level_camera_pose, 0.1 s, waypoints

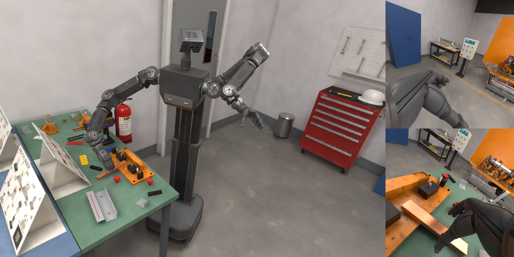R -416 944 1156, 10 98 16, 75 3 -66, 64, tips 13 1 105, 17 76 106, 4 79 105, -10 80 102, -23 81 89. L 327 494 968, 9 61 -78, -99 -2 -13, 81, tips 13 10 103, 18 -89 104, 3 -89 105, -11 -90 102, -24 -88 86. Base. Camera 1009, 5 49 87, 99 -10 0
R396736539510598516575503434064t500500500i500500500m500500500r500500500l500500500 L582624492509561422401498487081t500500500i500500500m500500500r500500500l500500500 B500500500

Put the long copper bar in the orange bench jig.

R399742541511598515576502434057t501502498i500494499m500495500r500490500l500492502
